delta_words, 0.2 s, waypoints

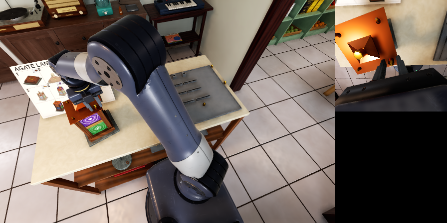R -313 527 372, 0 100 0, 83 0 56, 30. Base. Camera 757, 0 84 55, 100 0 0

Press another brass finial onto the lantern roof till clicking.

R right 1 up 18 B500500500
